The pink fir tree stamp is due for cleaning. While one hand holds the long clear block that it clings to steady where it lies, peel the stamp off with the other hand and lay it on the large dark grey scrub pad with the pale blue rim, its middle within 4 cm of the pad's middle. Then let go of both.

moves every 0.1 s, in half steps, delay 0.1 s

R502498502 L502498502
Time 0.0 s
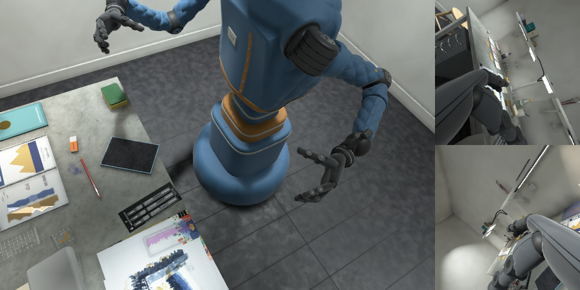C557 R445652441570494428428488431096t517487622i529606624m506607625r482607621e473706535 L572672343402483495499476597096t517513622i529394624m506393625r482393621e653680438

Rt507504501i500503499m500501500
Rt537526501i501512494m500509498r500504499
Rt558556488i503527483m500525493r499513495
Rt549580467i504531477m500533487r497527485
Rt509586454i503523481m500529484r497530480
Rt482562464m500520485
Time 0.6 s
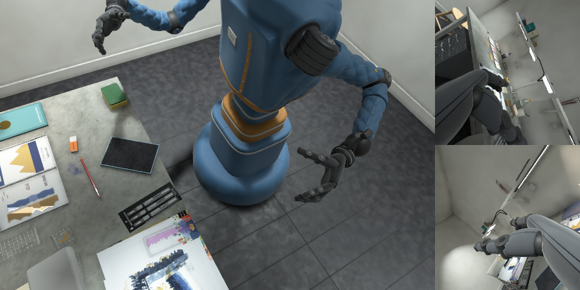C557 R445652441570494428428489431051t582571592i532635605m506642612r479634607e473706535 L572672343402483495499476597096t517513622i529394624m506393625r482393621e653680438

Rm500511490r499509491
Ri500502497m500505494r500504495
Rt494504499i501505494
Lm500502500
Lm500519499r501511502
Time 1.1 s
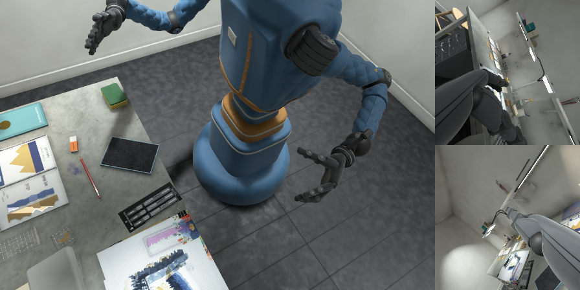C557 R445652441570494428428488431026t559603574i533639602m506653601r478644597e473706535 L572672343402483495499476597096t517513622i529394624m506394625r482393621e653680438

Rt501500500 Lm500544486r504542495
Rt499501500 Li500501500m500554464r505563468
Rt499500500 Lm500540458r503550450
Rt501500500i500503496 Lm500517470r501522458
Rt498501500
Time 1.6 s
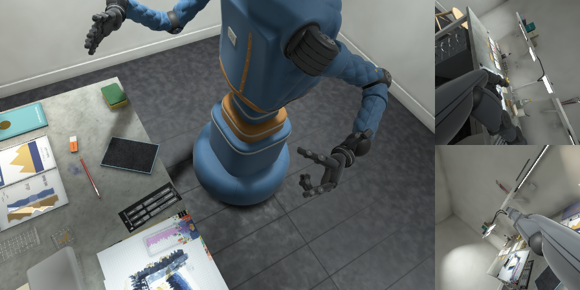C557 R445652441570494428428488431027t560602574i533639601m506653601r478644597e473706535 L572672343402483495499476597071t517513622i529395624m506454585r487460581e653680438

Rt499501500 Lm500501494r500501493
Lm500500496r500499495
R500502502t501500500 L500502502e494512499
R498516500t499500500e493516505 L500516502e480540504
R498534500t499500500e489532511 L498532500e469564510
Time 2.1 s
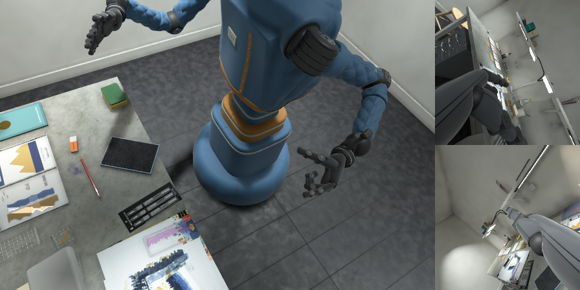C557 R445653441570494428428488431027t560602574i533639601m506653601r478644597e472708536 L572673343402483495500476597071t517513622i529395624m506456575r487460567e651684439

R500546500t497501500e491542511 L498542500e459578511
R500550502500500498500t495502500e493546511 L500548500e455578512
R500544502t498501500e493544509 L502544502e461570509
R502538502e491542507 L504538501e467560506
R502534502e489540505 L502536502500500498500e470556504
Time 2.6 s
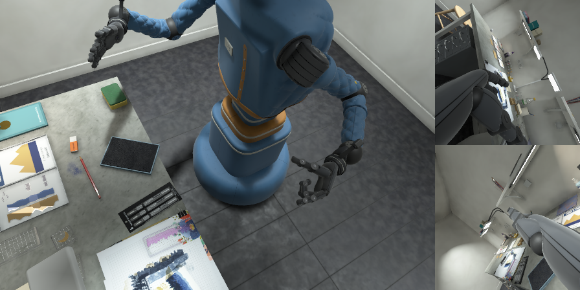C557 R444667441569493428428489431026t557604574i533640601m506653601r478644597e470720539 L572687342402483495499476597071t517513622i529395624m506456575r487460567e640704442

R502536502e487540508 L502536502e468556504
R504532503500500502500e485538508 L502532502e468556504
R504520503e479534509 L504524501500500502500e472552501
R504502503e483514506 L504508503e480534499
Re494500503 Le492512499
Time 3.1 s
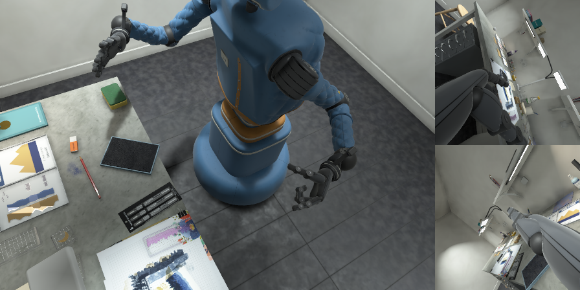C557 R444675441569494428428489431026t558603574i533640601m506653601r478644597e466729541 L572695342402483495499475597071t517513622i529395624m506456575r487460567e632717443

hold
hold
hold
hold
L500498500
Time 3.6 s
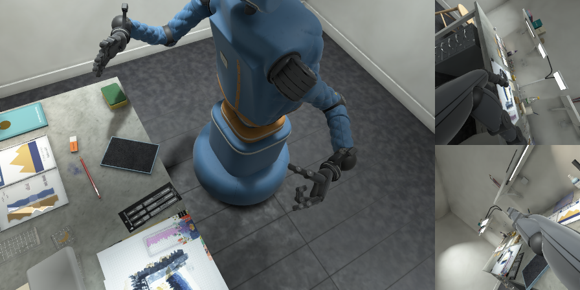C557 R445674441569494428428489431026t558603574i533640601m506653601r478644597e466729541 L572695343402483495499475597071t517513622i529395624m506456575r487460567e632717443

L500498498
L497500494498502500500
L493502491
L488504487500502498500
L486504486500504498500
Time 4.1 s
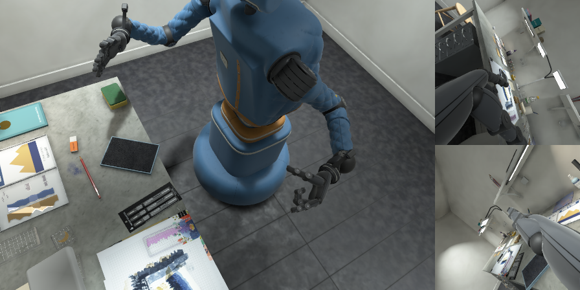C557 R445674441569494428428489431026t558603574i533640601m506653601r478644597e466729541 L570695340401484497501476597071t517513622i529395624m506456575r487460567e632718440

L484504482500504498500
L481506478500504498500
L477508477498506496500
L473508475497506494500e500510452
L468508472497506494500
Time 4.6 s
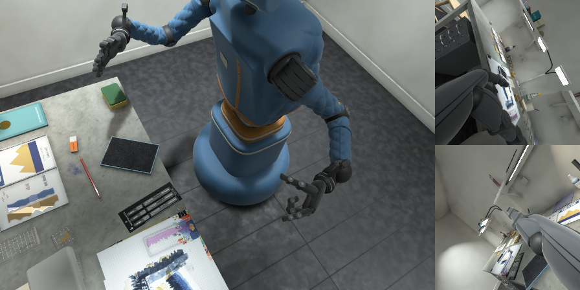C557 R445674441569494428428489431026t558603574i533640601m506653601r478644597e466729541 L563698333401487503505477597071t517513622i529395624m506456575r487460567e633720429

L464506468497506494500
L462506467497508492500
L455506465497508492500
L449506464497508490500e493502428
L441506465495510491500
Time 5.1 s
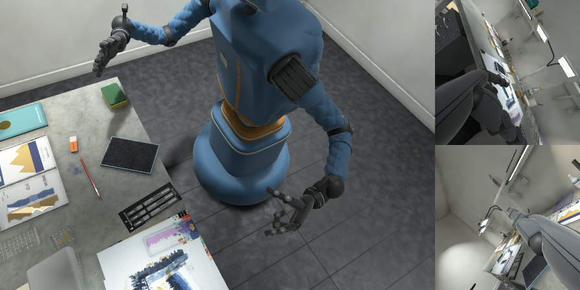C557 R445674441569494428428489431026t558603574i533640601m506653601r478644597e466729541 L552701324401494510511479597071t517513622i529395624m506456575r487460567e633721412

L433506464495510491500
L419504466499512490500e477496410
L408500473501514490500e460502408
L407498481501514492500e453502415
L410494489505514493500e448504426
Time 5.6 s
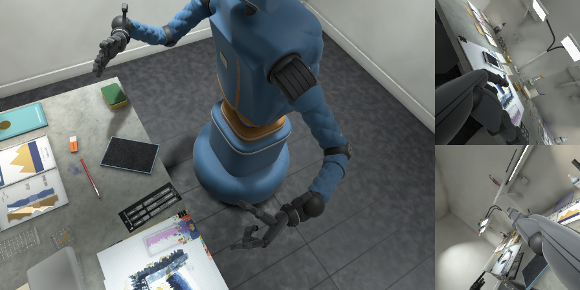C557 R445674441569494428428489431026t558603574i533640601m506653601r478644597e466729541 L526703316403503525524479595071t517513622i529395624m506456575r487460567e625721388

L413490497507514495500e443506435
L416488502507512495500e442504441
L416484506509512495500e441500445
L419482510509512493500e437496447
L419482516507512491500e437494451
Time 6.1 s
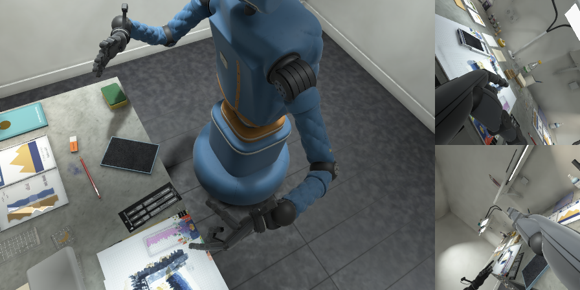C557 R445674441569494428428489431026t558603574i533640601m506653601r478644597e466729541 L502699317407506537534470589071t517513622i529395624m506456575r487460567e609722372

L418484520507512491500e438492453
L417484527509512489500e436488454
L418490536508514485500e434484458
L419496548506516481500e435482462
L420500556505518479500
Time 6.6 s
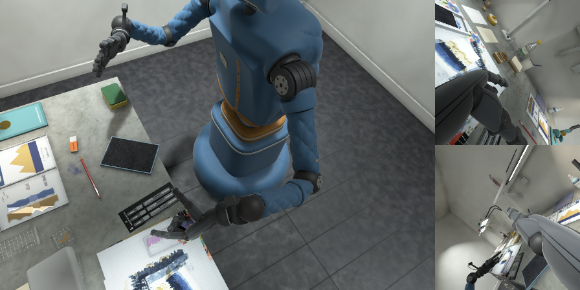C557 R445674441569494428428489431026t558603574i533640601m506653601r478644597e466729541 L481698325414513549540459582071t517513622i529395624m506456575r487460567e591718360

L423506564505518477500
L430508569503518475500
L438510568501518474500e436470474
L446512565497516472500e440464473
L455512560492514471500e441462477
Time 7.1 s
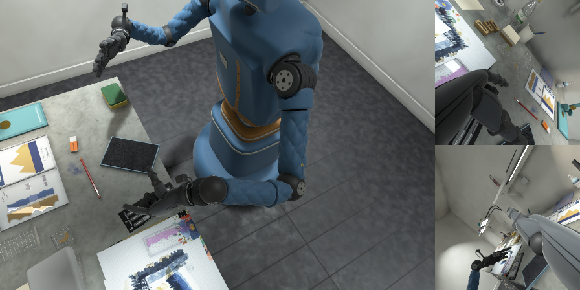C557 R445674441569494428428489431026t558603574i533640601m506653601r478644597e466729541 L462702343429532563542447574071t517513622i529395624m506456575r487460567e574710352

L462512551490510471500e443460479
L471510542488506471500e447456480
L478510533486504469500e449454482
L485508524484502470500e454452484
L492506515482498472500e458450487
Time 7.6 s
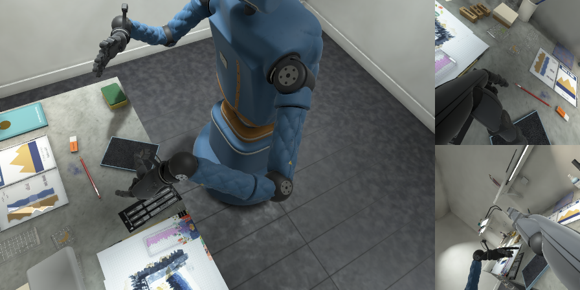C557 R445674441569494428428489431026t558603574i533640601m506653601r478644597e466729541 L455707354446557561530445578071t517513622i529395624m506456575r487460567e561698346

L497504504478496472500e462448489
L501500494476494473500e465446490
L506498485477490475500e469448492
L511494478477488477500e475448493
L515490472475486479500e477448495
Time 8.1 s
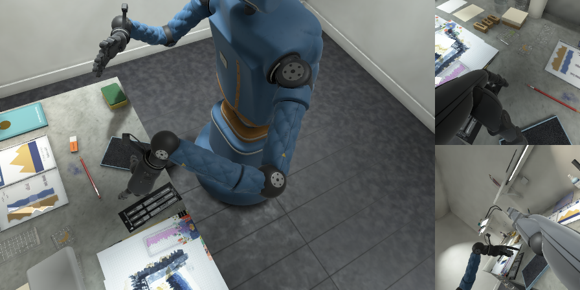C557 R445674441569494428428489431026t558603574i533640601m506653601r478644597e466729541 L456709350459581543511458590071t517513622i529395624m506456575r487460567e553683343

L518484466475484481500e477450497
L521482461475482481500e481450496
L523480459474482483500e486450498
L525476459476480485500e490454499
L529472458478478487500e492456501
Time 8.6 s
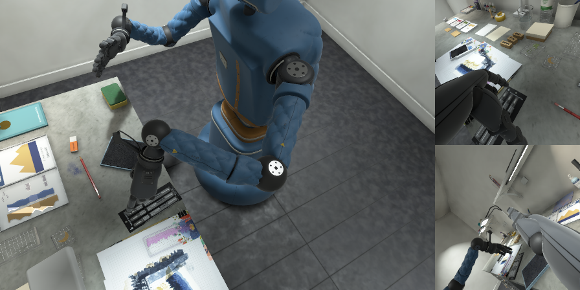C557 R445674441569494428428489431026t558603574i533640601m506653601r478644597e466729541 L462705338469594516489480597071t517513622i529395624m506456575r487460567e550669342

L531474458480478488500e496460500
L533474462485478490500e502462500
L536478465489478491500e500466502
L536480467491476495500e504468501
L537484471494476497500e508474499
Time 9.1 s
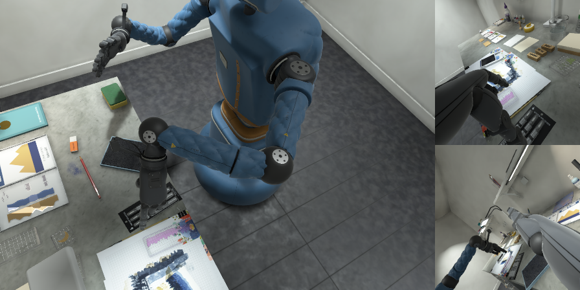C557 R445674441569494428428489431026t558603574i533640601m506653601r478644597e466728541 L471699327476597497466495594071t517513622i529395624m506456575r487460567e552658342

L535488473496476497500e508480499
L533490478498478498500e504476501
L534488482500480498500e506480501
L532490484500480498500e504486501
L527496487500482500500e502486502
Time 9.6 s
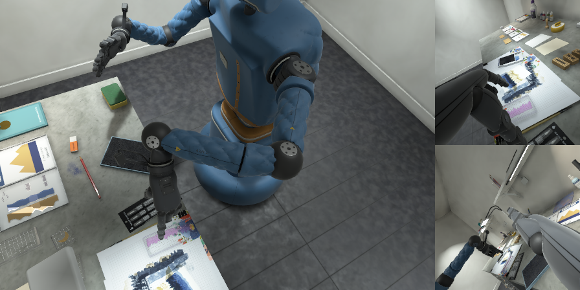C557 R445674441569494428428489431026t558603574i533640601m506653601r478644597e466729541 L480697320480597490447498585071t517513622i529395624m506456575r487460567e555653341

L521496489500486500500e502488502
L517494492500490500500e500496500
L514494496500492500500e500498500
L510496499e498498500
L506496499500498500500e496496502
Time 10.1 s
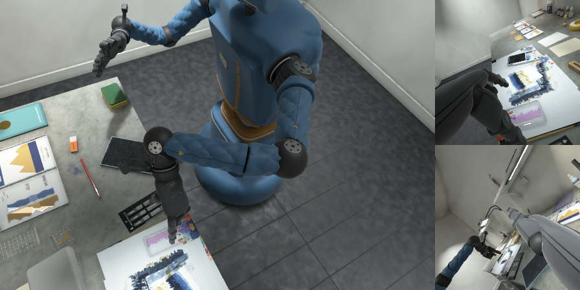C557 R445674441569494428428489431026t558603574i533640601m506653601r478644597e466729541 L485696317480597488440497580071t517513622i529395624m506456575r487460567e557650341

Le496498502
hold
hold
hold
hold
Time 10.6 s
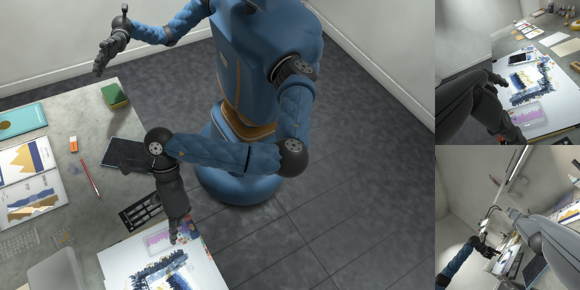C557 R445674441569494428428489431026t558603574i533640601m506653601r478644597e467728541 L485697317481597489439497579071t517513622i529395624m506456575r487460567e557650341

L502494504
L502492504
L502492504
hold
hold
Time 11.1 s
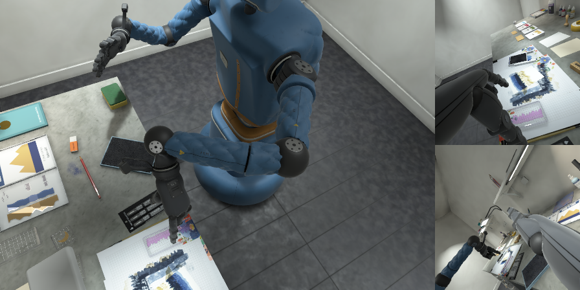C557 R445674441569494428428489431026t558603574i533640601m506653601r478644597e467728541 L485696318481597488439497579071t517513622i529395624m506456575r487460567e557650341

R505502495500500504500 L500500502t500499500i500503501
R512508484501498510500 L500502500t500494502i499512502
R522516469502498518500 L498504498t500488502i499516499
R531524456505496524500 L498508498t500486501i499513496
R537530445506496530500 L496510499t500490499i499510490
R542534436506496533500 L496512497t500492494i499511486
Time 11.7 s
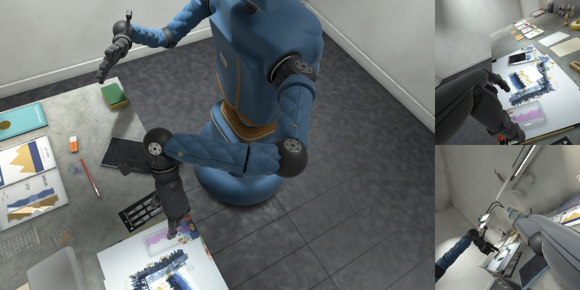C557 R450679433571507430432480429026t558603574i533640601m506653601r478644597e466729535 L484698317481597489439497579048t517499624i527413622m506456575r487460567e556651341

R546538434506496535500 L496512497t500489486i499511489
R546538434506496535500 L494512497t500489485i499509494
R544536436506496535500 L494512497t500490490i500503499
R544536436508498535500 L494512497t500500501i500502499
R546538436508498535500 L496512497t500495501i499508498m500500498r500500498
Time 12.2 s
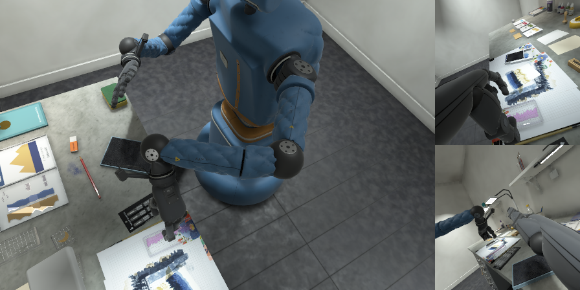C557 R462692414567535434445463425026t558603574i533640601m506653601r478644597e465728523 L482702315481597489439497579025t517483608i526427609m506456575r487460567e554653342

R546538436506496535500 L496512499t500498499i500501500m500500499r500500499
R546536434506496535500 L494512497500502500500t501495497i500504499m500500499r500500499
R546536434506496535500e478478452 L494512497t501489495i499509496m500500497r500500497
R546536436506496535500e463464460 L496512499t500499499i500497501m500500501r500500501
R544538436506496535500e480470452 L494512499
